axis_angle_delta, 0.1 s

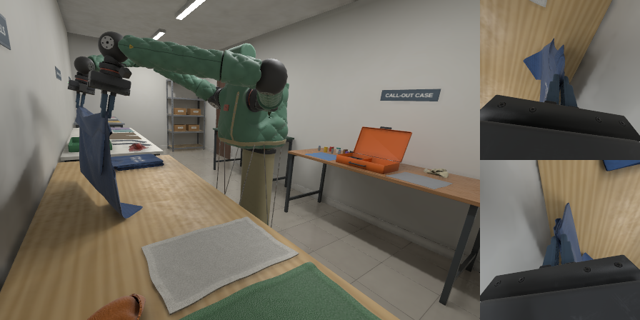R 924 -308 1212, 20 0 -98, -98 0 -20, 6. L 925 311 1212, 19 0 -98, 98 0 19, 5. Base. Camera 1086 1147 1264, -65 -72 -24, -75 66 6

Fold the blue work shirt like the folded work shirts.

right position: 2.3 -0.1 2.8; rotation: -0.08 -1.00 0.02 2.8; gripper: 0.6
left position: 2.2 0.1 2.8; rotation: -0.01 -1.00 0.08 3.4; gripper: 0.7
base: 0.0 0.0 0.0
